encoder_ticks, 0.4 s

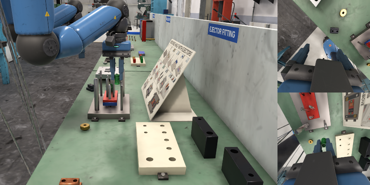R joints -20 -6 119 0 -112 -35, 366 -115 174, 0 -1 -100, 82 -58 0, 18. L joints 20 2 111 0 -113 -20, 417 335 182, 0 0 -100, 0 -100 0, 94. Torso joints 832. Base. Camera -106 -860 398, 58 76 -31, 80 -60 2
1825,1975,3398,2044,768,1647,18,2270,2073,3310,2047,761,1826,94,832,0,0,2048

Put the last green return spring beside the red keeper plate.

1702,2056,3289,2051,798,1773,0,2270,2072,3311,2048,761,1826,94,832,0,0,2048
